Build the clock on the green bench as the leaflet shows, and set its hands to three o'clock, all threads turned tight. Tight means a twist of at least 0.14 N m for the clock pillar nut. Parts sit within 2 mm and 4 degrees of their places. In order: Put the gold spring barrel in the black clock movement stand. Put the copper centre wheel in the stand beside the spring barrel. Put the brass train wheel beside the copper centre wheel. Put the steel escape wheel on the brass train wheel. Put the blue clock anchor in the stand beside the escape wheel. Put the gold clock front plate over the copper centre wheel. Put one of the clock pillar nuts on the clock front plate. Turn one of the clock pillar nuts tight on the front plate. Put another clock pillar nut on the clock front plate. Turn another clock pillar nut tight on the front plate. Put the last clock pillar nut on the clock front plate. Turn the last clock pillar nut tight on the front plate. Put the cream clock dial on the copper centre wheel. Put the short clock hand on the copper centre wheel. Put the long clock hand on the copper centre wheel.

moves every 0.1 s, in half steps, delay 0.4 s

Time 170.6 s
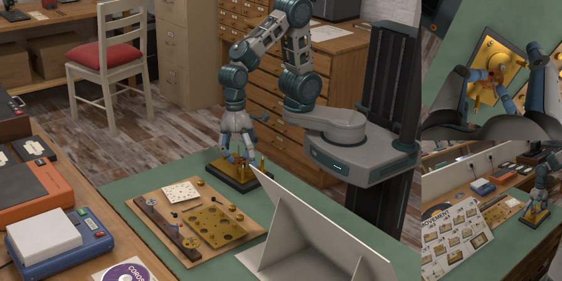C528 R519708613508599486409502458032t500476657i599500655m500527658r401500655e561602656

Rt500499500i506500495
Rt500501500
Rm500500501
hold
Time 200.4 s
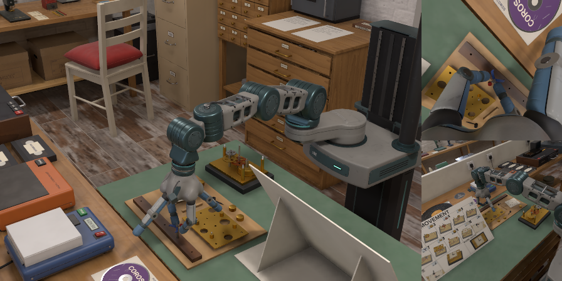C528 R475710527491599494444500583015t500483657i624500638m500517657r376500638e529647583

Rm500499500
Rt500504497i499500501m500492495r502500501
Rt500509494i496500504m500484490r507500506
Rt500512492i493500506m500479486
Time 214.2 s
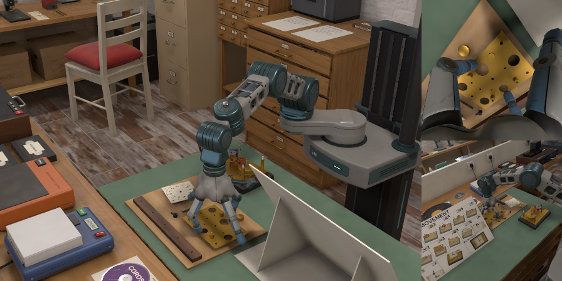C528 R498717539500600500418500443086t500447657i620500642m500553658r381500642e536636598

R502472500r507500505
R502462500i495500503r507500504
R500450500r507500504
R500452500
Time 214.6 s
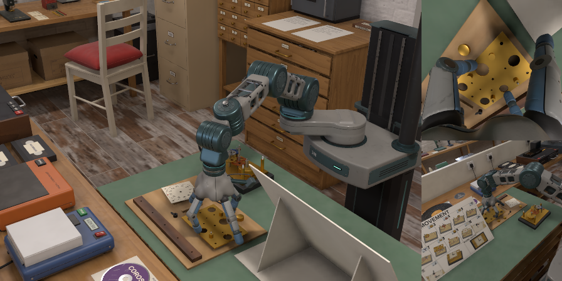C528 R498716539500600500417500444086t500448657i612500648m500553658r389500648e536636599

R500462500i497500502m500453482r506500503
R500478500
R500490500
hold
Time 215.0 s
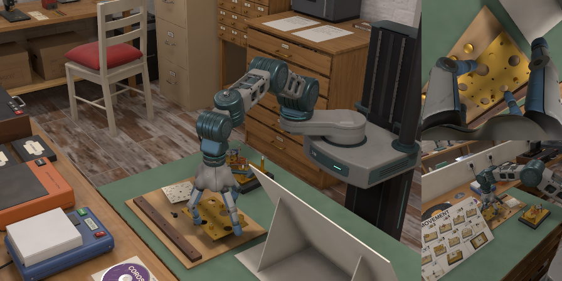C528 R498708539500600500418500443086t500448657i606500652m500553658r397500653e537633599

Ri501500499r502500501
hold
R501494512
R501488534i498500501
R502480564i496500502
R502476587
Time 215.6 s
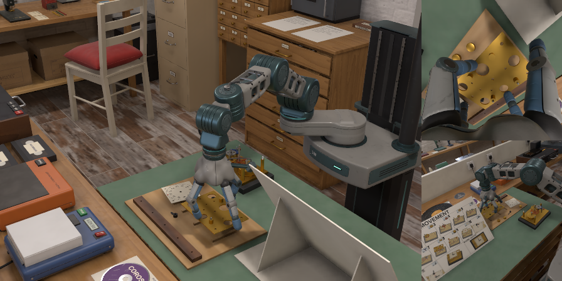C528 R498705539500600500418500443086t500448657i603500654m500553658r402500656e537632599

R503472599
R504470603i497500501e520464588
R506468603500498498500
R508468603
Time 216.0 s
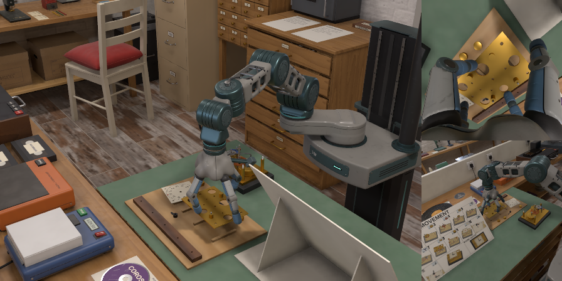C528 R498703546500600500418500443086t500448657i603500654m500553658r403500656e539628605

R510466601500498500500i498500501
R513464600
R515460600502498498500
R519460598502496498500
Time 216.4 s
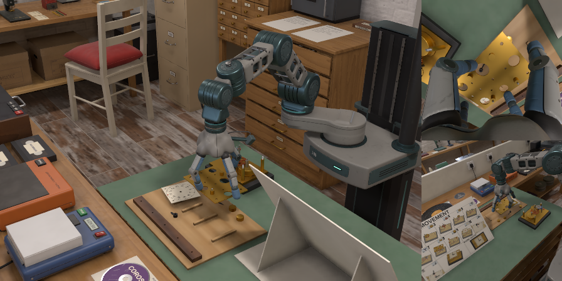C528 R499698567500600499418500443086t500448657i599500655m500553658r403500656e543620624

R523466595500496498500
R527472593500496498500
R522484581500494498500
R514494562500494500500
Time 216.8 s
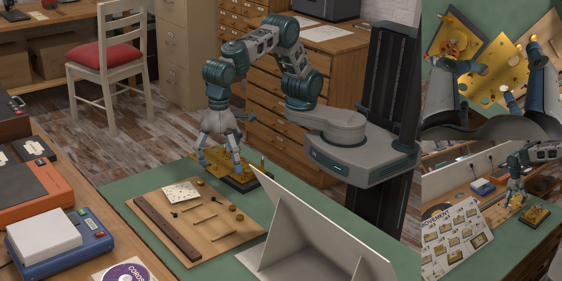C528 R502691588499600499419499442086t500448657i597500656m500553658r403500656e550612641

R507500537502496500500
R502500516
hold
hold
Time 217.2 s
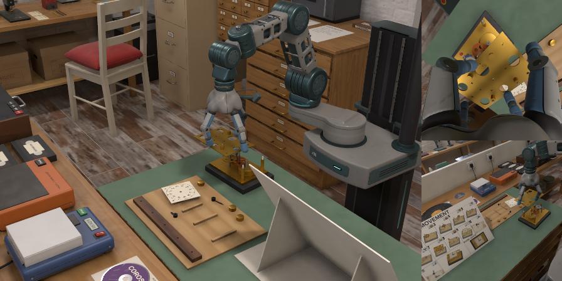C528 R507686607500600499421499439086t500448657i597500656m500553658r403500656e559607655

hold
R518500502
R536504501
R548508503
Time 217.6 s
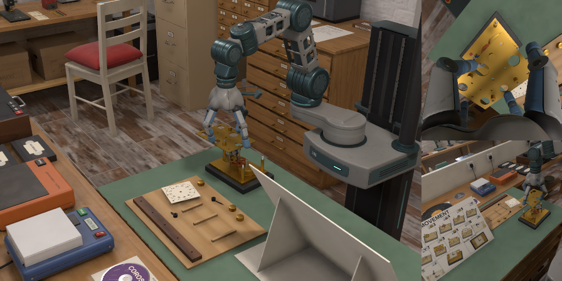C528 R508686612500600499422500437086t500448657i597500656m500553658r403500656e562606658

R546514504
R532518503
R518518502
R508512501
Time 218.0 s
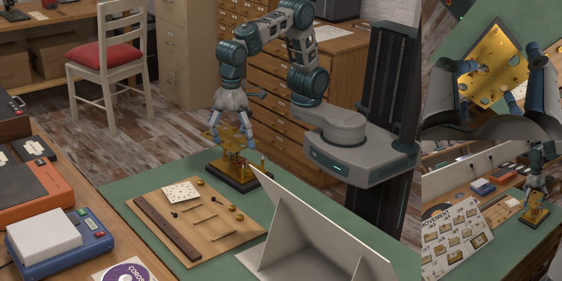C528 R513687612500600500422500437086t500448657i597500656m500553658r403500656e564605659

hold
hold
hold
hold
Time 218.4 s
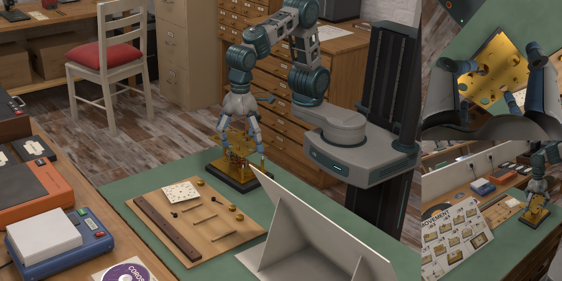C528 R518691613500600500422500437086t500448657i597500656m500553658r403500656e567604661

R500500500
R500504500
R500508500
R500508500
R500506500
R500506500
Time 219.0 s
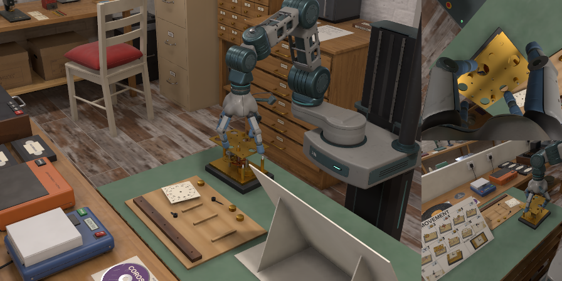C528 R518692613500600500422500437086t500448657i597500656m500553658r403500656e567604661

R500508500
R500508500
R500508500
R500508500
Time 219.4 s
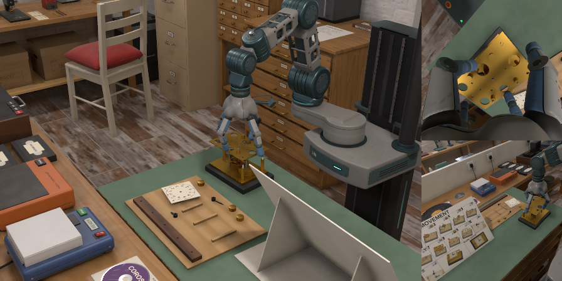C528 R518694613500600500422500437086t500448657i597500656m500553658r403500656e567604661

R500508500
R500508500
R500508500
R500506500
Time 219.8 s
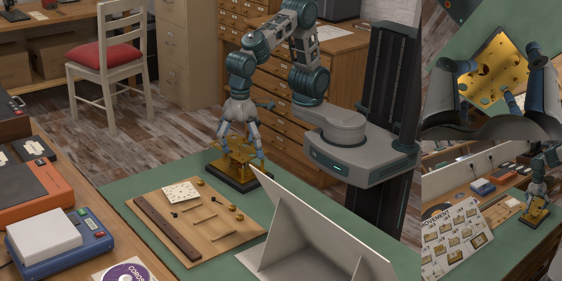C528 R518696613500600500422500437086t500448657i597500656m500553658r403500656e566605660

R502506500
R502508500
R500508500e500508498
R500508500
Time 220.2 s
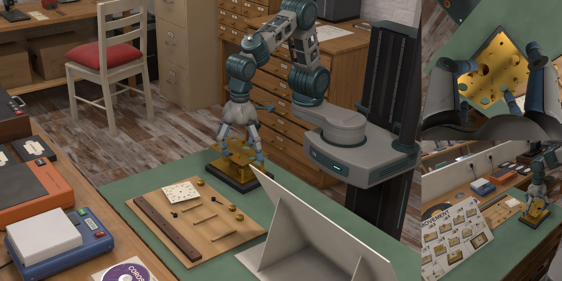C528 R518699613500600500422500437086t500448657i597500656m500553658r403500656e566605660

R500506500
R500508500
R500506500
hold
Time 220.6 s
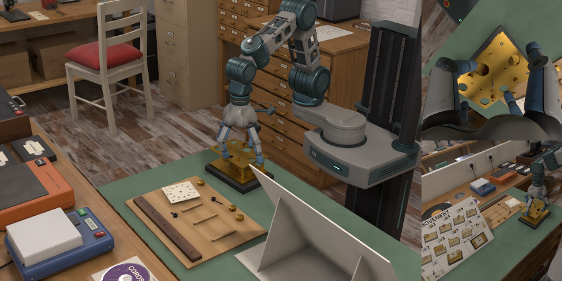C528 R518701613500600500422500437086t500448657i597500656m500553658r403500656e565606659

hold
R500502500t500527493i503500499m500457485r497500499
Rt500514497i513500493m500475494r487500493
Rt500498500i518500489m500498499r479500487
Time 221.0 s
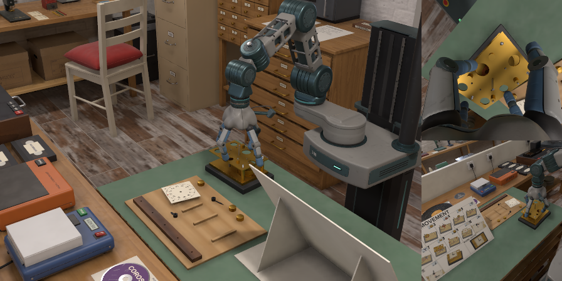C528 R518703613500600499422500437086t500448657i597500656m500554658r403500656e565606659

Rt500492501i523500484m500506500r482500488
Rt500491501i514500490m500508500r488500491
Rt500491501i510500492m500509500r492500493
Rt500494500m500507500r494500494
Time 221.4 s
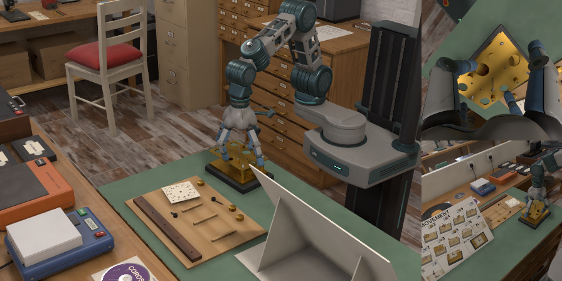C528 R518703613500600499422500437086t500448657i604500653m500553658r396500653e565606659

Rt500499499m500505499
Rt500502499m500502499
Rm500498500
Rt500501500r500500501
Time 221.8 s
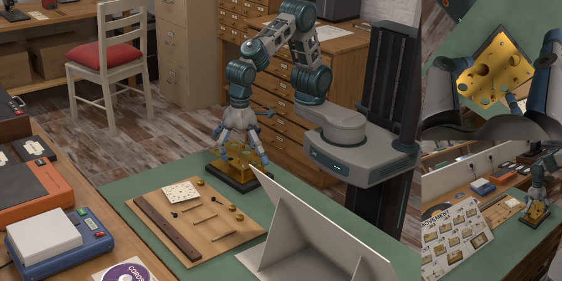C528 R518703613500600499422500437103t500439658i622500640m500560658r379500641e565607659

hold
Rm500498500r499500500
R500496500
R500476500m500499500
R501454494500496500500t500506500m500494500
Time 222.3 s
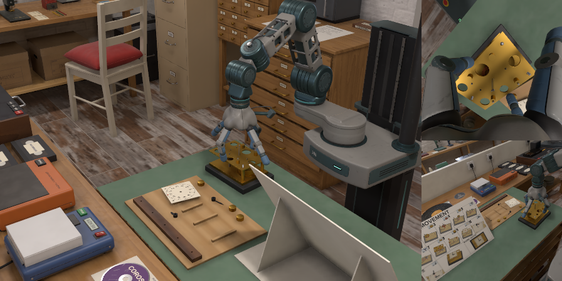C528 R518703613500600500422500437103t500440657i624500638m500562657r376500638e565607659

R502442476500484500500t500512500m500488500
R500444454500470500500t500512500m500488500
R489464427500450500500t500512500m500488500
R479488408502434500500t500512500m500488500
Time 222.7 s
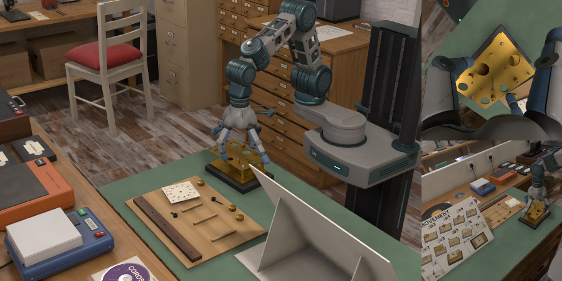C528 R518701613500600500422500437102t500440657i624500638m500560657r375500638e565606659

R476508397502426500500t500512500m500488500
R478520393500424500500t500511500m500488500
R482528396500424500500t500511500m500488500
R486536398500426502500t500511500m500488500e464542418
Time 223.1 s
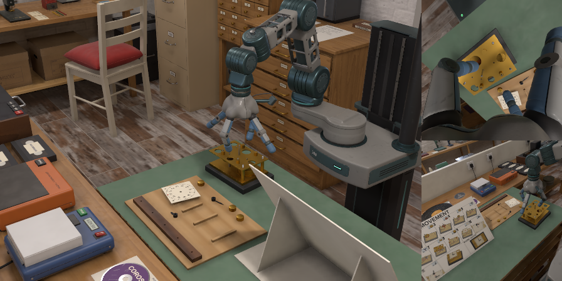C528 R518690604500600499437499422076t500453657i624500638m500548657r375500638e564605656

R489542403500430502500t500511500m500488500
R492546415498436502500t500512500m500488500
R494540433498450502500t500506500m500493500
R496530455498466502500t500507497i499500501m500488495r502500502
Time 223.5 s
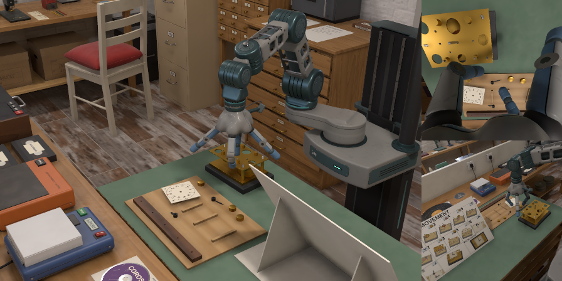C528 R513693582501600500487500401047t500468657i624500638m500534658r375500638e554611639

R498514478498482502500t500503500i500500499m500495500r501500500
Rt500506497i499500501m500490495r501500501
Rt500513493i495500504m500481489r505500504
Rt500501500i501500500m500497499r499500500
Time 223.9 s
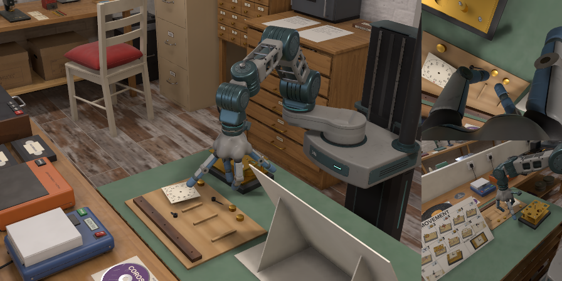C528 R511702564501600501533500405020t500481657i624500638m500521658r375500638e548619624

Rt500504499i496500503m500493497r504500503
R502512500t500494503i502500499m500507504r499500499
R502532498t500501499i497500502m500498499r503500503
R502546498t500496502i502500498m500506504r497500498
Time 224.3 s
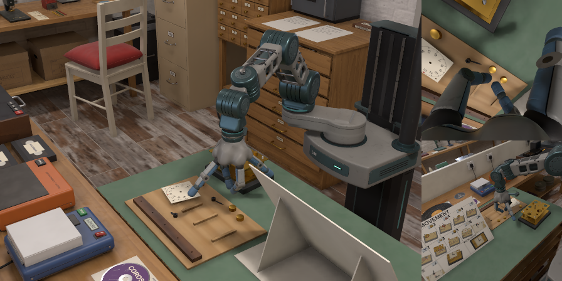C528 R511704561500600500540500408000t500489653i622500640m500508652r377500639e547620621

R502546498t500502500i498500501m500499500r501500501
R502540500t500505498i494500505m500494497r504500503
R500532500t500505498r507500506
R498522500t500495503i505500496m500508504r496500496
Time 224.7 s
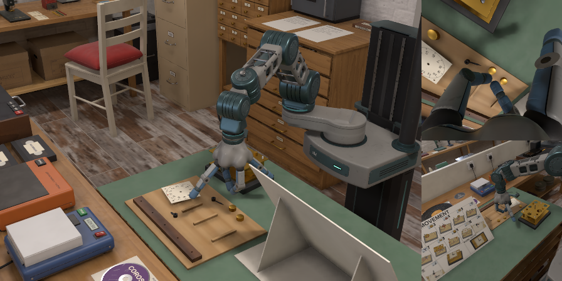C528 R511707561500600500540500408002t500488655i621500641m500509653r379500641e547621621

Rm500509505
hold
hold
Rt500505500m500498501
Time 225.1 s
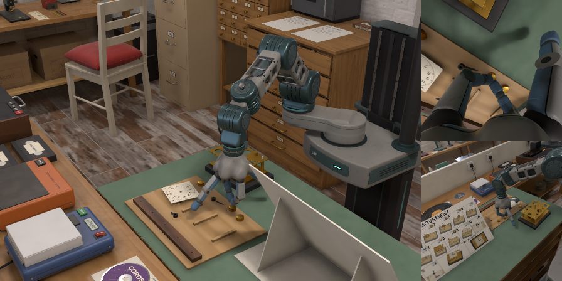C528 R511716561500600500540500408000t500490654i617500644m500506653r382500644e546624619

Rt500505500m500497501
Rt500503500
Rt500499499m500495500
Rm500496501
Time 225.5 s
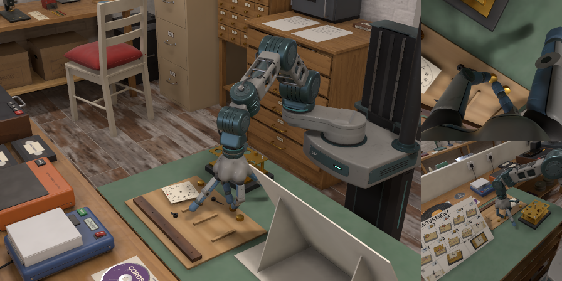C528 R511717561500600500540500408009t500485657i624500638m500513656r376500639e546624619

Rt500501500m500498501
R500502502t500505499i499500501m500498498r501500500
R500496502t500509497i495500504m500494495r504500503
R500486500t500509496i493500506m500492495r507500506
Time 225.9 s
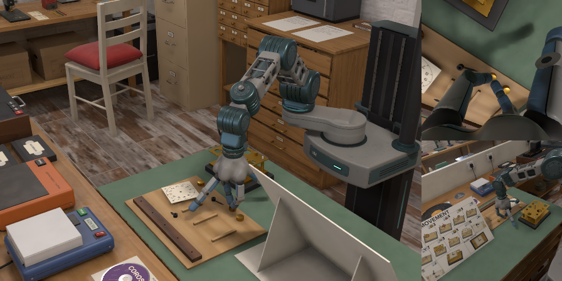C528 R511716561500600499540499408002t500488657i624500638m500509657r376500638e546624619

R500472500i493500506r507500505
R500462500i493500505r507500505
R500460500i493500505r507500505
R502464500i493500505r507500505
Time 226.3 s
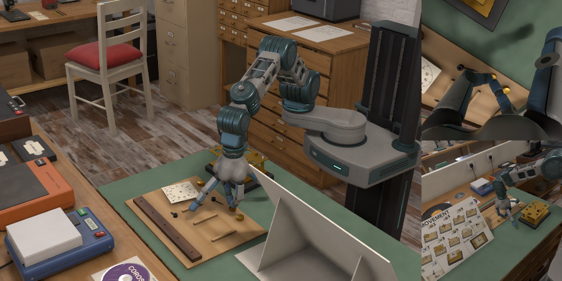C528 R511716561500600500540500408000t500490657i623500639m500506656r378500639e546624619

R500478498i493500505r507500505
Ri493500505r507500504
Rt500502500i493500504m500498499r507500504
Rt500501500i499500500m500499499r504500503
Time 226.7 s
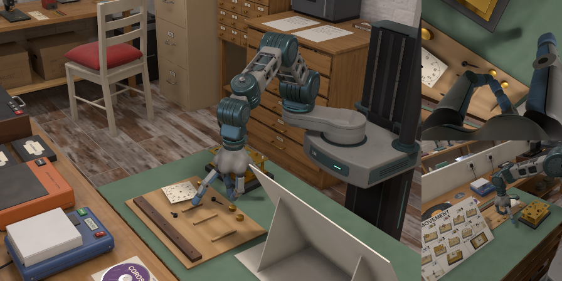C528 R511709561500600500540500408000t500492656i614500647m500506656r386500646e547621620

Rt500501499i503500498r499500500
R491498511500506500500t500501499i506500496m500499499r496500498
R477496528500514500500t500498500i510500493m500503500r490500493
R459496550500526500500t500494501i514500490m500507501r486500490e487502529
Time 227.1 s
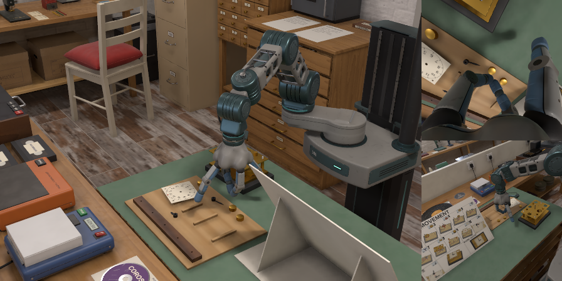C528 R511707561500600500540500408000t500491657i606500652m500506656r394500651e547620620

R447496567500542500500i513500490m500508501r485500488e486502541
R440498579500554500500i509500492r489500491
R438496582500562500500r494500495
R440498581500562500500m500501500
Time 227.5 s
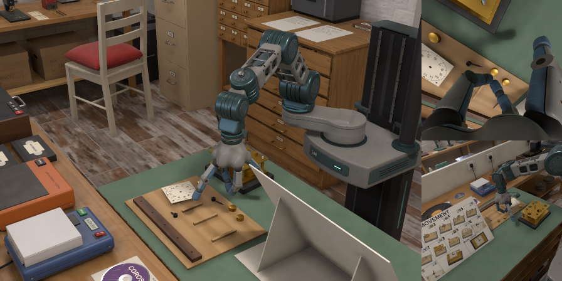C528 R509706564500600500536500407000t500490657i610500649m500508656r392500650e546620622

R446500581500556500500
R459502570500548500500
R473506554500538500500
R487506533502524500500
